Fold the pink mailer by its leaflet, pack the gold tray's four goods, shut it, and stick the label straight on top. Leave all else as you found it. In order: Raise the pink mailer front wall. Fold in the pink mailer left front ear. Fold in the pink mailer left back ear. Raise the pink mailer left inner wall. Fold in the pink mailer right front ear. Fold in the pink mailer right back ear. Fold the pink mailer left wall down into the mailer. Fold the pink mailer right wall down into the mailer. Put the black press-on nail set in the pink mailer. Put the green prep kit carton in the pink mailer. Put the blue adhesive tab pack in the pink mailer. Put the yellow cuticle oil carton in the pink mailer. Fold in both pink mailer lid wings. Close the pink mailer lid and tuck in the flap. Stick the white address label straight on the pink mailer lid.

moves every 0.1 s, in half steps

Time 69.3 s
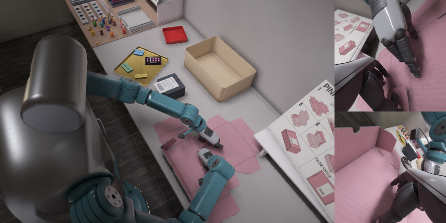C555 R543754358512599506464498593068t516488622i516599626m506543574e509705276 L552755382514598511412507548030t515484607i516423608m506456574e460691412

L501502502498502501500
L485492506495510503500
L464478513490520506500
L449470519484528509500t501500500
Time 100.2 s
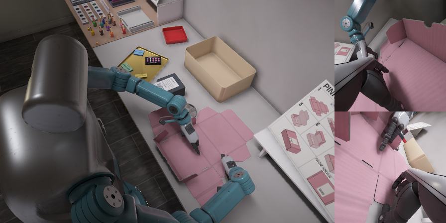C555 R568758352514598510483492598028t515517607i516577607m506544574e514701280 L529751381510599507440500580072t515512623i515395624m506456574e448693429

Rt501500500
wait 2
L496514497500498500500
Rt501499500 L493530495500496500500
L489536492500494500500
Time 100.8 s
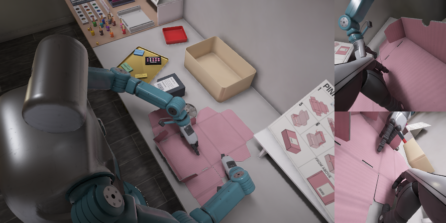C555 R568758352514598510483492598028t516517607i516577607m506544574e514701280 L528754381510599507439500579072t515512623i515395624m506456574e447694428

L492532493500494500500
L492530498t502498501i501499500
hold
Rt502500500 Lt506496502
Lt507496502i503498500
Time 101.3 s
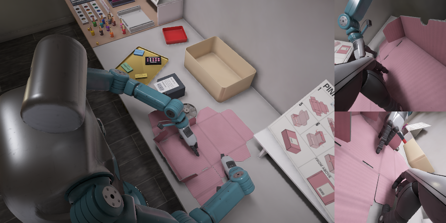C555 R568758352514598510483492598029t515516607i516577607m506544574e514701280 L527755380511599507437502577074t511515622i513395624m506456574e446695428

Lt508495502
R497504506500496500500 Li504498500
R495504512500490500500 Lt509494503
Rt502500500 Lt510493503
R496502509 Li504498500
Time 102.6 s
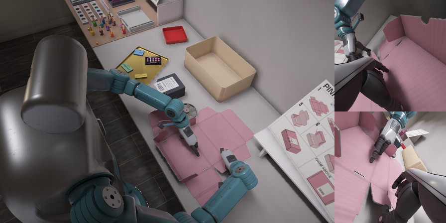C555 R565747355513598514477489597030t516515607i516577607m506544574e515699279 L528755380511599508437501577074t514514622i516393623m506456574e446695428

R468472550512492500500 Lt511490503
R465484552512490500500t501503498 Lt511489503i503500500
R465502552509490500500
R468514550504492500500t500498500 Lt511489503i502502501
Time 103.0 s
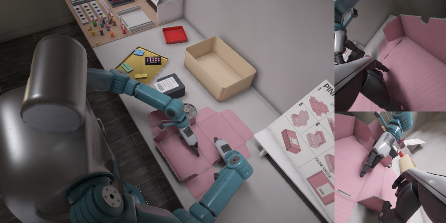C555 R560740364513597521471483594024t517521605i516577607m506544574e515700282 L528755380511599509437500577075t515514622i516392623m506456574e446695428

R471526546498492497500t500496501
R473536545494492494500t499494502 Lt511489503i502503501
R475538541492492493500t499495501 Lt511488503i502503501
R478540535491494491500t499496501 Li502504501
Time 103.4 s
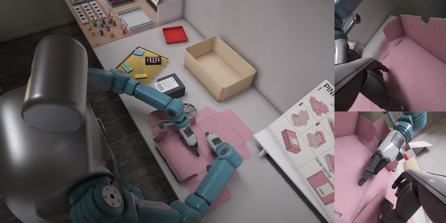C555 R552747375515597519464488593028t517517606i516577607m506544574e513702290 L528755380511599508437500578075t515514622i516392623m506456574e446695428

R485546527492496493500 Lt511487504
R490544519494498497500 Li501506502
R495528512 Li501508503
Lt511486504i501510503
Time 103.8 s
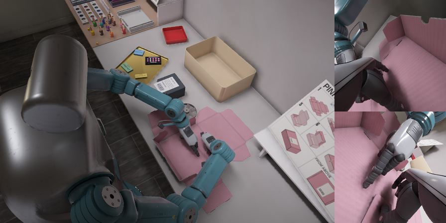C555 R550755379518597514462493592030t516515607i516577607m506544574e511702295 L528755380511599508437500578074t515514622i516393623m506456574e446695428

Li501512504
Li501514504
R502502499t499500499 Lt511485504i501515504
Li502516504
Lt511484504
R500502500t500500499
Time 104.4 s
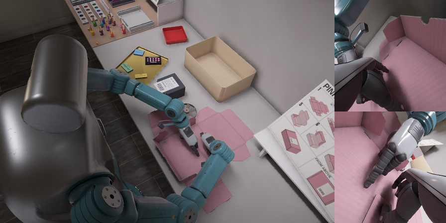C555 R550755379518597514462493592029t515516607i516577607m506544574e511702295 L528754380511599508437501578074t515515622i515395624m506456574e446695428

hold
Lt511482505
hold
hold
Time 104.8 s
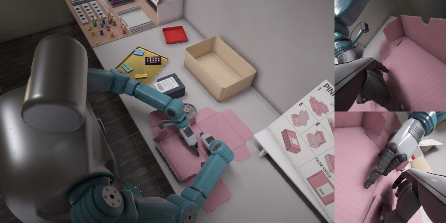C555 R549755379518597515462493592028t515517607i516577607m506544574e511703294 L528754380511599508437501578074t515514622i515395624m506456574e446695428

Rt501500500 Lt511482505
Lt510481505
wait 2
R505500497499498498500t501505500i501495501 Lt510481504
R509494492
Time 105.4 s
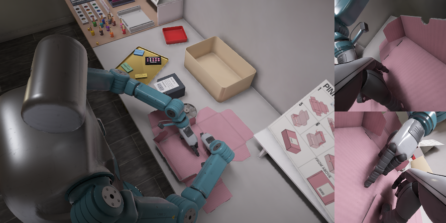C555 R550754379519597514461494592025t517519607i516575608m506544574e511702294 L528754380511599508437501578073t515513623i515395624m506456574e446695428

R513490486501496497500
R514488483500496496500t500503500i500495500 Li501515504
R517486481500496496500i500494500
R519482480500496496500
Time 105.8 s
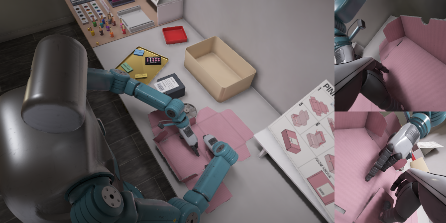C555 R552752375521597515459495591019t517523607i517570608m506544574e513702291 L528754380511599508437501578073t515513623i515395624m506456574e446695428

R523482476499494494500t500501500i501494500 Lt510480504
R523482476499494494500t501503500i501494500
R525484475501494493500t501504500i501494500
R525486475501494493500t501504500i501494500
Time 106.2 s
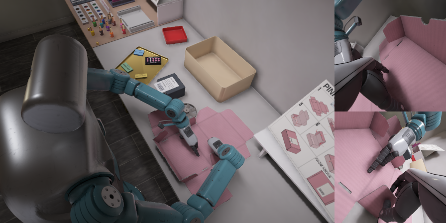C555 R558747369526595516454497589012t517526607i518562608m506544574e515700287 L528754380511599508437501578072t516513623i515396624m506456574e446695428

R523490476500496496500t500504500i500494500
R521494479498496497500t500504500i500494500
R517500481498496497500t500504500i501494500 Lt509480505
R513504486501496497500t500504499i501494499
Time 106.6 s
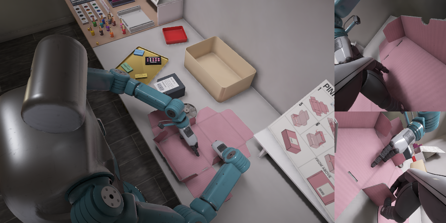C555 R561746365528595516452500588004t517530607i518556609m506544574e516698285 L528754380511599508437501578072t516513623i515396624m506456574e447695428

R510510490501498497500t500504500i501495499 Li502514503
R508510493t500504500 Li502514503
R505508497499500498500t500504500
Rt500501499i500499499
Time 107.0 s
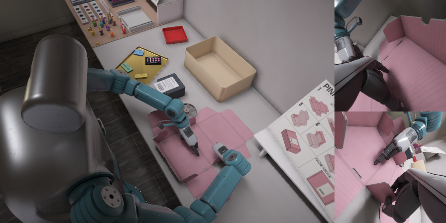C555 R563747364530594517451500587000t517534607i519551608m506544574e516698284 L528754380511599508437501578071t516512623i515396624m506456574e446695428

Rt501505497i501495497m500500498 Lt508482504
Rt501510494i502490493m500500497
Rt502514492i503487491m500500497 Lt508483504
Ri502488492m500500497
Rt502515492i503486491m500500497 Li503514503
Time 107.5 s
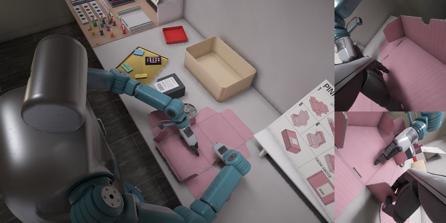C555 R563747364530594517451500587000t518536606i520550607m506544572e516699284 L528754380511599508437501578071t516512623i515396624m506456574e446695428

Rm500500497
Rm500500497 Lt508483504
Rt502516491m500500497
hold
Rm500500497 Lt507483504
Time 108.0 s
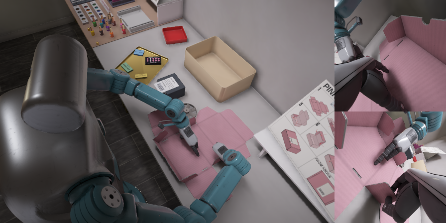C555 R563747364530594517451500587000t517536606i520549607m506545566e516699284 L528754380511599508437501577071t516512623i516396624m506456574e446695428

hold
hold
Rm500500497
hold
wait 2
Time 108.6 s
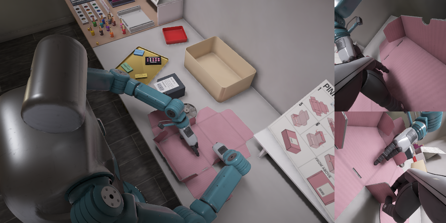C555 R563747364530594517451500587000t517536606i520549607m506545563e516699284 L528754380511599508437501577071t516512623i516396624m506456574e446695428

hold
hold
Lt506484504
hold
hold
hold
hold
hold
hold
hold
hold
Li502514503
hold
hold
hold
hold
hold
Lt506484504
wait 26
Li503514504
hold
hold
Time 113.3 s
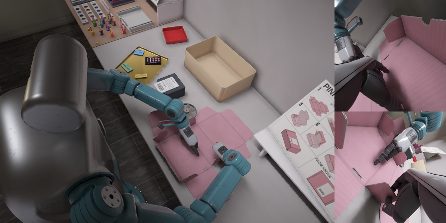C555 R563747364530594517451500587000t517536606i520549607m506545563e516699284 L528754380511599508436501577071t515513623i515396624m506456574e446695428

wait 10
Lt505484504
hold
Li502514503
hold
hold
R489492492499498498500
R473484485498498497500 Lt506484504
R465482478498500497500t502515491i504486488
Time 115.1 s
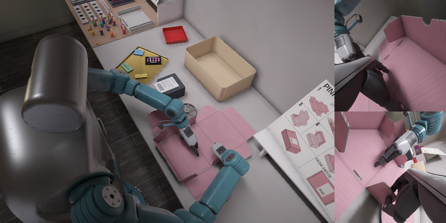C555 R560745362531593517450501587000t518536607i519550608m506545563e515699280 L528754379511599507437501577071t515513623i516396624m506456574e446695428

R460484477498500497500
R457492476498498497500 L491532505t506485504
R456498474499498498500
R456508474499500498500 Li499513503
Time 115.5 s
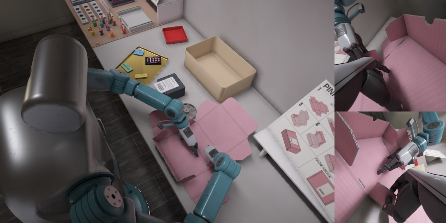C555 R553742358535592516450504586000t517536607i519550608m506545563e512701271 L527754379511599507437502578070t515512623i518397625m506456574e446695428

R456520474498500497500
R457530476 Li498513503
R461538476497498499500 Lt507486504
R475544484497498499500i503487491 Lt508487503
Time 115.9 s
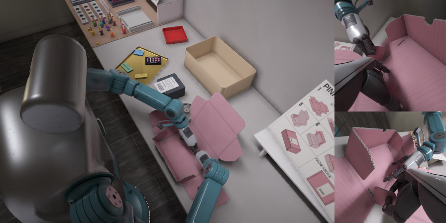C555 R545744353538591516450505587000t517535606i520549606m506545563e507703263 L527754379511599507437502578070t514511623i517397625m506456574e446695428

R488548491 Li498514502
R499548498 Lt509488503
R506550499
R507538501
